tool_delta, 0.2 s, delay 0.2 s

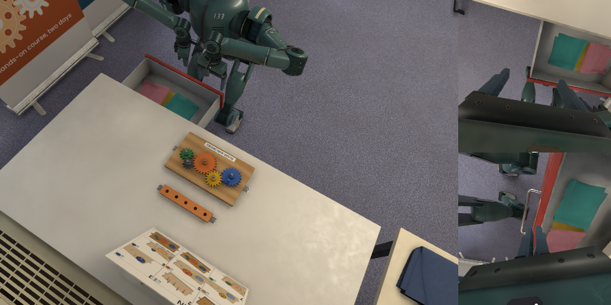R -147 1111 1009, 0 100 0, -7 0 -100, 7. L -18 999 807, -4 100 -6, -86 0 51, 98. Base. Camera 1955, 5 90 43, 100 -6 0

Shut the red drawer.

R506488521502502533501 L479454488500504500508
